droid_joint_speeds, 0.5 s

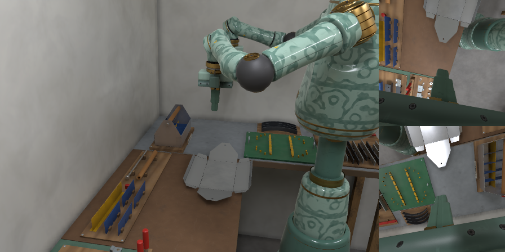R joints 47 43 -35 86 108 -137 -24, 479 -358 405, -1 -1 -100, 99 15 -1, 0. L joints 61 46 -68 112 112 -120 21, 396 208 409, 0 0 -100, -99 -16 0, 0. Torso joints 669. Base. Camera 98 1307 786, 31 -88 -37, -94 -34 1

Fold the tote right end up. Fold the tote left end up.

[0.06, 0.06, -0.11, 0.01, 0.01, 0.11, -0.04, 1.00, 0.06, 0.02, -0.07, 0.01, -0.01, 0.07, -0.02, 1.00, -0.089, 0.000, 0.000, 0.000]
